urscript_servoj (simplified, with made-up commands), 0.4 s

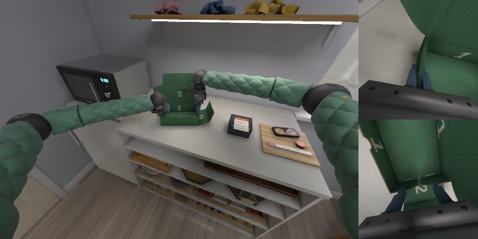R joints 89 33 -93 89 89 -86 -34, 863 -117 79, 0 0 -100, 100 0 0, 67. L joints 76 39 -85 104 44 -74 71, 874 114 37, 59 0 -81, 1 -100 1, 9. Torso joints 649. Base. Head 0 38. Camera 149 1 560, 78 0 -62, 0 -100 0
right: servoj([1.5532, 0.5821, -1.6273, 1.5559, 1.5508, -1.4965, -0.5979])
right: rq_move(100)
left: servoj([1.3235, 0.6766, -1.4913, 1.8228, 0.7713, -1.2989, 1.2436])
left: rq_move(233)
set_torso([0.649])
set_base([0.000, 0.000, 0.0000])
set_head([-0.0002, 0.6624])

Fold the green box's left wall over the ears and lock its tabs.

right: servoj([1.5447, 0.5810, -1.6322, 1.5532, 1.5444, -1.4873, -0.5970])
right: rq_move(99)
left: servoj([1.3046, 0.6719, -1.4953, 1.8116, 0.7520, -1.2906, 1.2522])
left: rq_move(239)
set_torso([0.648])
set_base([0.000, 0.000, -0.0001])
set_head([-0.0012, 0.6654])
